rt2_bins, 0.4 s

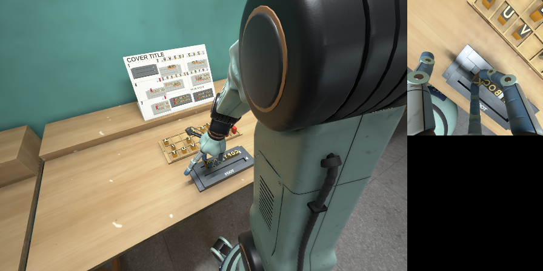R 268 -167 61, 18 13 -98, -19 -97 -16, 67, tips 0 -87 145, 16 8 147, -18 9 148. Base. Camera 27 146 577, 45 -57 -69, -78 -62 0

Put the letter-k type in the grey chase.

0 128 128 120 127 128 128 160 128 128 128 128 128 128 128 128 128 128 128 128
